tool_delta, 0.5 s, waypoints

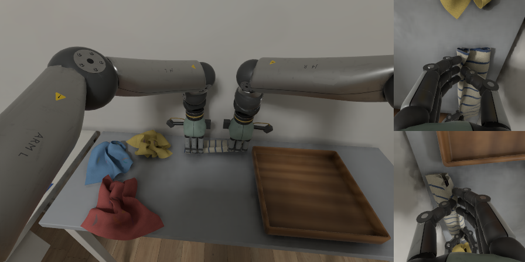R 142 503 490, 0 99 13, -10 13 -99, 0, tips 0 -14 144, 23 -4 145, 0 2 148, -23 -2 145. L -6 524 504, 0 100 -5, 10 5 99, 0, tips 0 12 146, 23 -4 147, 0 -6 148, -23 -3 147. Base. Camera 550, 0 66 76, 100 0 0

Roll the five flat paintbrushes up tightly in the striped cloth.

R500524505493500499500t500505498i500500500m500493497r500501500 L500477495495500500500t500491496i500503498m500507497r500504498 B500500500
